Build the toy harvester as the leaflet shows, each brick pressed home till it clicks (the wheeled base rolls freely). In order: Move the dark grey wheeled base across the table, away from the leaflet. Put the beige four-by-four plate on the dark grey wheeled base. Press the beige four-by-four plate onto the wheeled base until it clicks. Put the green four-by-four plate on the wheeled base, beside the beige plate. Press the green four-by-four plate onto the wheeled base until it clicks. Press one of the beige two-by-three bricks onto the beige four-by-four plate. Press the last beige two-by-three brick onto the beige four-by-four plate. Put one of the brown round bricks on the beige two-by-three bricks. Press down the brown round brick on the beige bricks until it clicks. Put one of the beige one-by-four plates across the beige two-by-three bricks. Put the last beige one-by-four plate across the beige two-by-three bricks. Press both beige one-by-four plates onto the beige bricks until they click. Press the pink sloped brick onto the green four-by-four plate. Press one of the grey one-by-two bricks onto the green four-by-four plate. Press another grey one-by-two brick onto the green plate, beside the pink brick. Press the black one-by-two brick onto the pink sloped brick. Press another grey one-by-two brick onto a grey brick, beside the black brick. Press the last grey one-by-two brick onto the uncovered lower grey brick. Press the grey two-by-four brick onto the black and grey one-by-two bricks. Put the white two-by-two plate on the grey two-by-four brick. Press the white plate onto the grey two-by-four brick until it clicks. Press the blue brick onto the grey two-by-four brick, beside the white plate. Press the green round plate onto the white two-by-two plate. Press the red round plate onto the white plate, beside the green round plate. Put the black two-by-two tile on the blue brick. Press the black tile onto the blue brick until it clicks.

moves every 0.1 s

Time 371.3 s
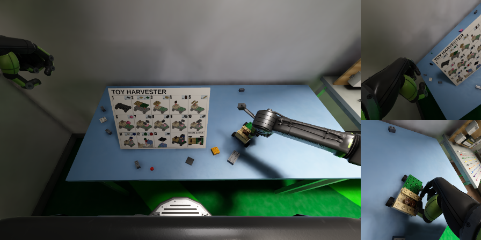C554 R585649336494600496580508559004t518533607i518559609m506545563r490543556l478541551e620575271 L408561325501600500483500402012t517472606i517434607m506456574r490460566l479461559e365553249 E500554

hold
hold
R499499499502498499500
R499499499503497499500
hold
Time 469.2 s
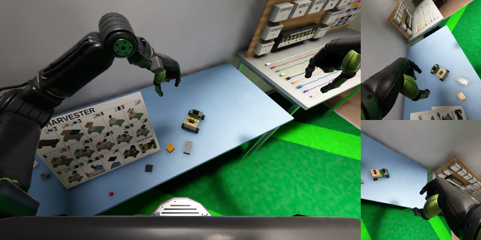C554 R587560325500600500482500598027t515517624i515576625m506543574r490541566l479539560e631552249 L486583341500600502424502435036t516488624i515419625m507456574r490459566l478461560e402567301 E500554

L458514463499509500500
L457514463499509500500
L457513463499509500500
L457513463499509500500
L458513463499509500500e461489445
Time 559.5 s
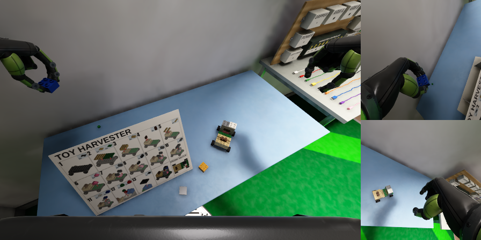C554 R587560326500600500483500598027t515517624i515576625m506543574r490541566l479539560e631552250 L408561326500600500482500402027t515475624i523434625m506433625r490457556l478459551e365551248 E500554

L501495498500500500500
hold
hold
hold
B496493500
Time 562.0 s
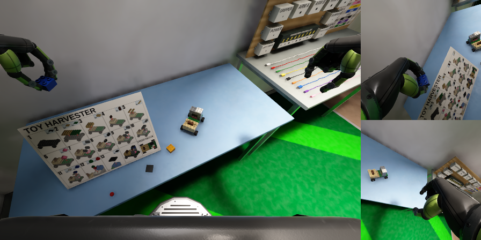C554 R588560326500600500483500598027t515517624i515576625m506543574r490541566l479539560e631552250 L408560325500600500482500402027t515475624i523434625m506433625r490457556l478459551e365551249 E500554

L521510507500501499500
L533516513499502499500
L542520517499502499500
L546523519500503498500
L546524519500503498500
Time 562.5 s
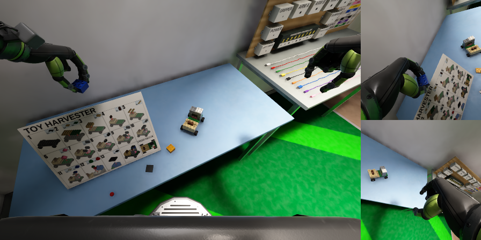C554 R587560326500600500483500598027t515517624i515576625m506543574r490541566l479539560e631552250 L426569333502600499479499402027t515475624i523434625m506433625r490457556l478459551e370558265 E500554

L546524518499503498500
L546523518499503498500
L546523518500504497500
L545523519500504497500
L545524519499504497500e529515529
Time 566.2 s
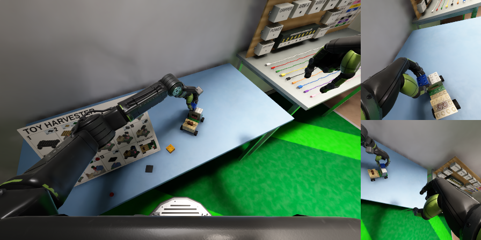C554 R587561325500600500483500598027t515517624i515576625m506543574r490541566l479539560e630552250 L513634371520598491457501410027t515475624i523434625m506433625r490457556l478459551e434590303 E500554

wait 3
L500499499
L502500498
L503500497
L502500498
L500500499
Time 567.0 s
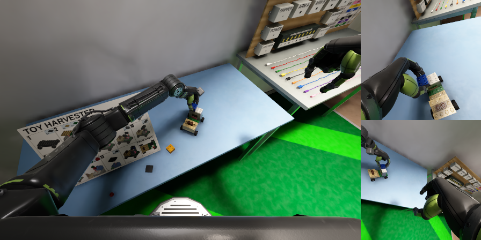C554 R587561325500600500483500598027t515517624i515576625m506543574r490541566l479539560e630552250 L515635370520598491457500410027t515475624i523434625m506433625r490457556l478459551e435591303 E500554

L498501499
L498502499
L499503499
L499504499
L499506499
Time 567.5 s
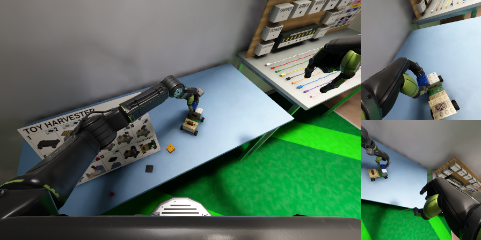C554 R587561325500600500483500598027t515517624i515576625m506543574r490541566l479539560e630552250 L515636371520598491457501410027t515475624i523434625m506433625r490457556l478459551e436591303 E500554

L499499499
L499498498
hold
hold
hold
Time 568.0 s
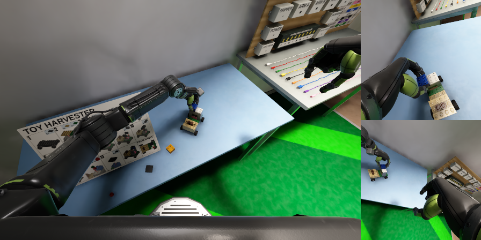C554 R587561325500600500483500598027t515517624i515576625m506543574r490541566l479539560e630552250 L515635370520598491457501410027t515475624i523434625m506433625r490457556l478459551e436591302 E500554

Lt502485497i499510497m500508497
hold
hold
hold
hold
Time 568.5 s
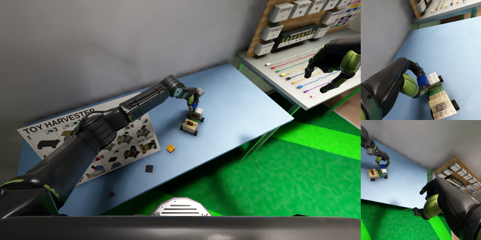C554 R587561325500600500483500598027t515517624i515576625m506543574r490541566l479539560e630552250 L514635370520598491457500410027t515476624i524435625m506434625r490457556l478459551e436591303 E500554

hold
hold
hold
L499498499
L499497499
L499496499
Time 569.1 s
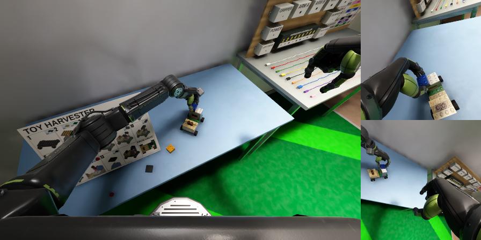C554 R587561325500600500483500598027t515517624i515576625m506543574r490541566l479539560e630552250 L514635370520598491457500410027t515476624i524435625m506434625r490457556l478459551e435591303 E500554

L499495499
hold
L499497499
hold
hold
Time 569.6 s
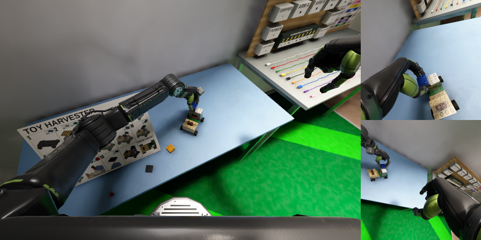C554 R587561325500600500483500598027t515517624i515576625m506543574r490541566l479539560e630552250 L514634370520598491457501410027t515476624i524435625m506434625r490457556l478459551e435591303 E500554

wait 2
L500499499
L500500499499500502500
hold
L499501499500501501500
L499501499
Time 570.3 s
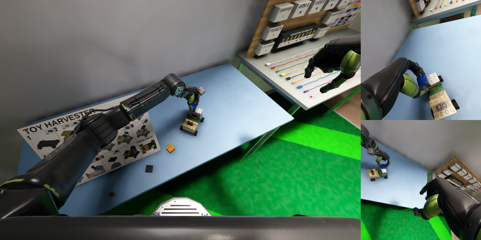C554 R587561325500600500483500598027t515517624i515576625m506543574r490541566l479539560e630552250 L514635370518598490456499410027t515476624i524435625m506434625r490457556l478459551e436590303 E500554

L499501499
L499501499500500500500
L499503499
L500504499
L499504499
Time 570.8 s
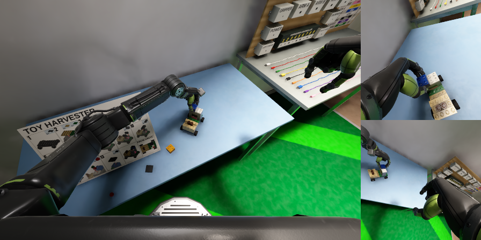C554 R587561325500600500483500598027t515517624i515576625m506543574r490541566l479539560e630552250 L515636371518598490456499410027t515476624i524435625m506434624r490457556l478459551e437591303 E500554

L499506498i499508498m500506498
L499499499
hold
hold
hold
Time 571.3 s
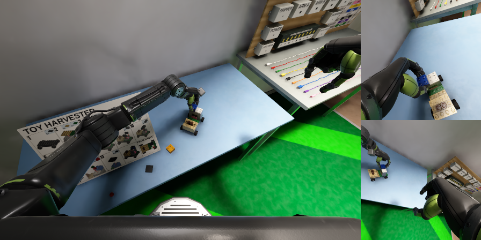C554 R587561325500600500483500598027t515517624i515576625m506543574r490541566l479539560e630552250 L515636371518598490456499410027t515476625i524435625m506434625r490457556l478459551e437590303 E500554

hold
hold
hold
hold
hold
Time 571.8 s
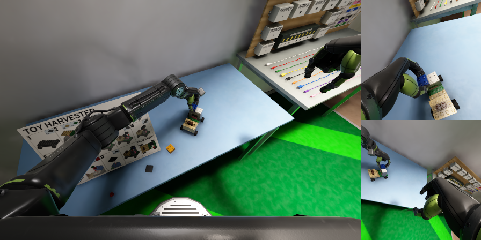C554 R587561325500600500483500598027t515517624i515576625m506543574r490541566l479539560e630552250 L515636371518598490456499410027t515476625i524435625m506434625r490457556l478459551e437591303 E500554

hold
hold
L499499498t502478494i498511497m500508497
L499502498t503464486i497518494m499515494r500500501l501500501
L499505498t505456480i497523491m499519491
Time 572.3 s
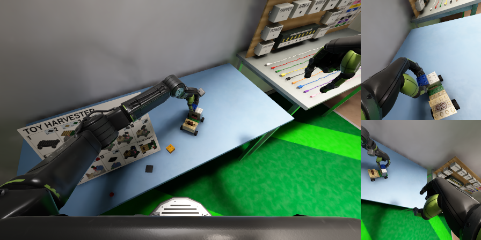C554 R587561325500600500483500598027t515517624i515576625m506543574r490541566l479539560e630552250 L515636371518598490456499410026t515475624i523435625m506434624r490457556l478459552e437591303 E500554

L499507499t505456479
L499508499i498524490m499521491r500500499l500500499
L498509498
L499509497
L499510497
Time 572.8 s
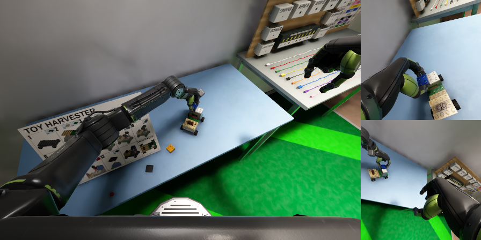C554 R587561325500600500483500598027t515517624i515576625m506543574r490541566l479539560e631552250 L515637371518598491457500410025t516475624i526435625m508435624r490457556l478459551e438591303 E500554

hold
L500510496
L500511496
Lt504456479i495522492
L499511496
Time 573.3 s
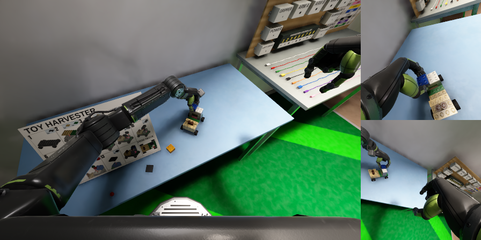C554 R587561326500600500483500598027t515517624i515576625m506543574r490541566l479539560e631552250 L515637372519598491457500410025t516475624i525435625m508435624r490457556l478459551e438591303 E500554

hold
hold
hold
hold
L499505496t503468488i498517495m498515494
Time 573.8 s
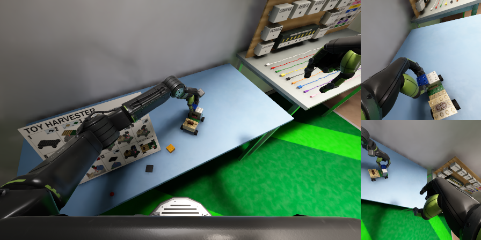C554 R587561326500600500483500598027t515517624i515576625m506543574r490541566l479539560e631552250 L515637372519598491457500410025t516474624i524435625m508434625r490457556l478459551e438591303 E500554

L499500496t501490498i499505499m499505499
L500499497t500501500i500499500m500499500
Lt500503500i500497500m501497500
L500499497t500505500i500494500m501495500r500500501
L499496498t500508500i500489500m499489500r500501502l501502503
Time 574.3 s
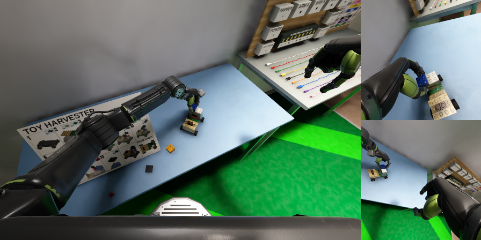C554 R587561325500600500483500598027t515517624i515576625m506543574r490541566l479539560e630552249 L515637370518598490456499410034t516479624i524430626m509430625r490457556l478459551e437591302 E500554

L498488499t500506500i499492500m498492500r500502506l501502505
L499479500t500503500r500501504l500501504
L499468500t500499500m499500500r500501503l500501502
L499458499i500501500r500502503l500500502
L499452499r500502504
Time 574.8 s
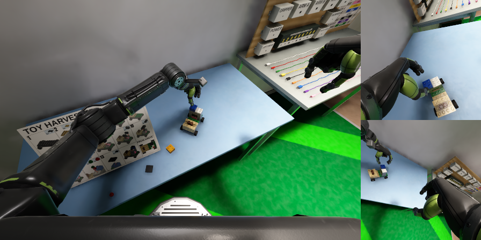C554 R587561325500600500483500598027t515517624i515576625m506543574r490541566l479539560e630552249 L515622370518598490456499410044t515483624i523424626m507424625r490460562l478461556e436587305 E500554

L499451499
L499450500l500500502e501474511
L499451499r500499501
L499454499r500499501
L500459499l501500501
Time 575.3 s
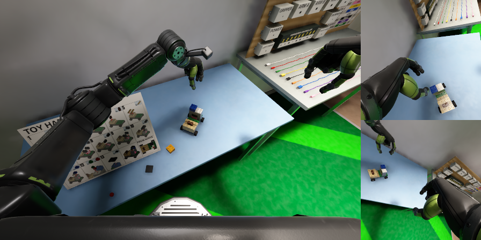C554 R587561325500600500483500598027t515517624i515576625m506543574r490541566l479539560e630552249 L515597370518598490456499410043t515482624i523424626m507424625r490460565l478461558e435575310 E500554

L500467499l501500501
L499475500r500500501
L499486499
hold
hold
hold
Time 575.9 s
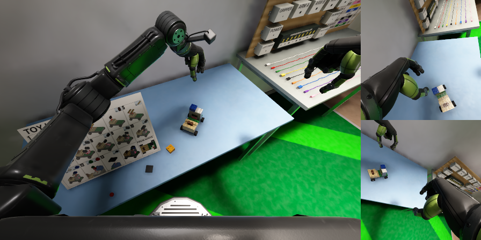C554 R587561325500600500483500598027t515517624i515576625m506543574r490541566l479539560e630552249 L515588370518598490456499410043t515482624i523424626m507424625r490460566l479461559e437569312 E500554

B502503500
B508510500
B516520500
B524531500
B531540500
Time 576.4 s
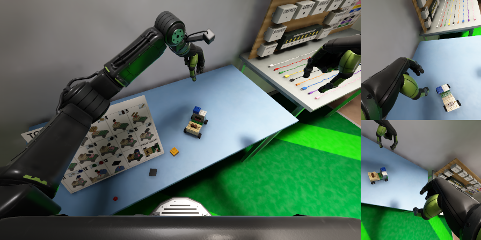C554 R586561326499600500483500598027t515517624i515576625m506543574r490541566l479539560e628552252 L513588371517598490456499410043t515482624i523424626m507424625r490460566l479461559e434569313 E500554

B536546501
B538549501
B538549500
B536546500
B532540500
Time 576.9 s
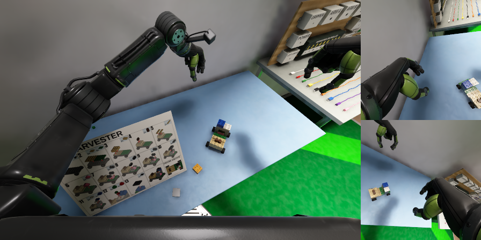C554 R587561325500600500482500598027t515517624i515576625m506543574r490541566l479539560e631552249 L515589370518598490456499410043t515482624i523424626m507424625r490460566l479461559e438569311 E500554

B526533500
B518523500
B510513500
hold
hold
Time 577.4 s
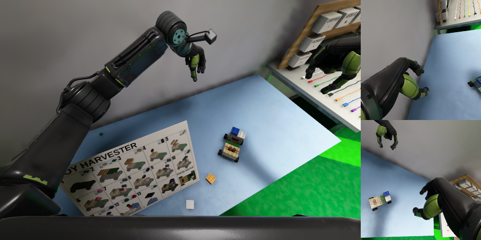C554 R588561324500600500483500598027t515517624i515576625m506543574r490541566l479539560e632551247 L515588369518598490456499410043t515482624i523424626m507424625r490460566l479461559e438569310 E500554

hold
hold
hold
hold
hold
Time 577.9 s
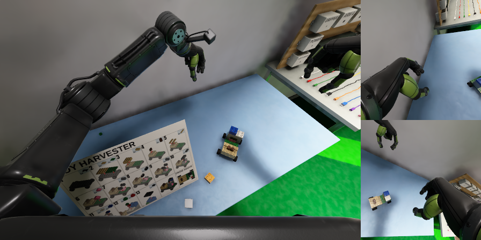C554 R587561325500600500483500598027t515517624i515576625m506543574r490541566l479539560e630552250 L515588371518598490456499410043t515482624i523424626m507424625r490460566l479461559e436569312 E500554

hold
hold
hold
Lt500501500i500498500m500501500
Lt499507501i498491501m499509497
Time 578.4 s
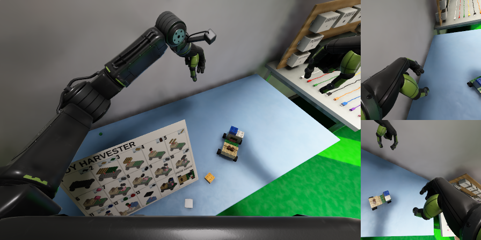C554 R587561325500600500483500598027t515517624i515576625m506543574r490541566l479539560e630552249 L515588370518598490456499410044t515483624i524424626m507424625r490460566l479461559e437569312 E500554

Lt499518501i495480501m498525480
L498499499t500525500i495475499m499531459
Lt500523498i494480497m501522459
Lm501508471
Lm501501490
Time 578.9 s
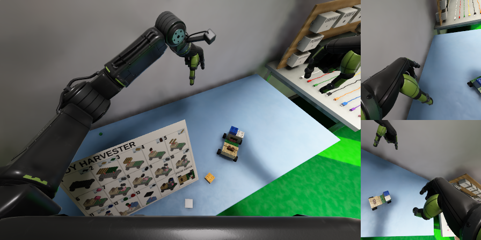C554 R587561325500600500483500598027t515517624i515576625m506543574r490541566l479539560e630552249 L515588370518598490456499410069t515510624i516396624m506457580r490460566l479461559e437569312 E500554

Lm500500495
hold
L494500497t500485501i499511501m500500497
L484502493500499500500t500484500
L471505489500497500500t500486498i499513500
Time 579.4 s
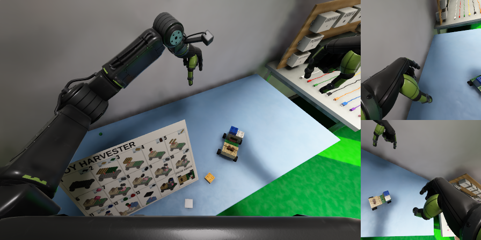C554 R587561325500600500483500598027t515517624i515576625m506543574r490541566l479539560e630552249 L512589369518598490457499410055t515500624i515404625m506457574r490460566l479461559e433570311 E500554

L459507485500496501500t500491493i500512490
L452509481499495501500t501489486i501513485
L450510480499494501500t501490485i501511484
L449510480499493502500t501489489i501510491
L449510481499493502500t501488495i501511497
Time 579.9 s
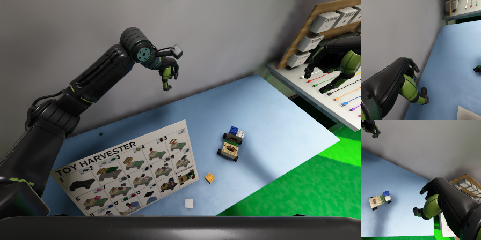C554 R587561325500600500482500598027t515517624i515576625m506543574r490541566l479539560e631552249 L490594361517598492465498406031t516485609i516422609m506457574r490460566l479461559e412578303 E500554

L449510481499493502500i501510499
L449510481499492502500t501492500i501505500e460500474
L450510480499492502500t500499500i500502499e462499472
L450510480499491502500t500496497i501509496m500500498r500499498l500500499e465499469
L449510481499491503500t500500499i500502500m500499500r499500500l500500501
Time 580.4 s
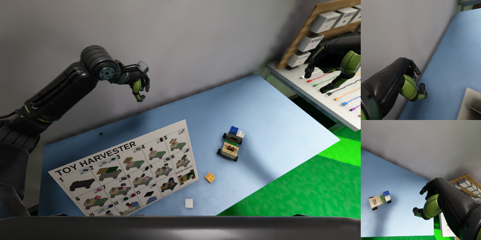C554 R587561325500600500483500598027t515517624i515576625m506543574r490541566l479539560e631552249 L461600351514599494482496402014t517474606i517434607m506457574r490460566l479461559e391579287 E500554

L449510481499491503500t501499500
L450511481499491503500t501493498i501506498m500499500r500500499l500500499
L450510481500490502500t500500501i500500501m500500501r501500500l500500499
L450510481500490502500t500500501i500498501l501500500
L450510481500491503500i499495502r500500501l500500501
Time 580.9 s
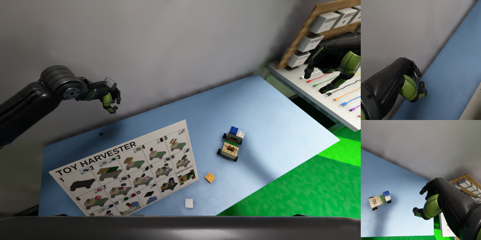C554 R587561325500600500483500598027t515517624i515576625m506543574r490541566l479539560e631552249 L434607341511599496500496400010t517471606i518436607m506456574r491460566l479461559e374574266 E500554

L450510481500491503500
L450511481500491503500t500501500
L451515484500491503500
L453520487500491503500
L457529493501491502500
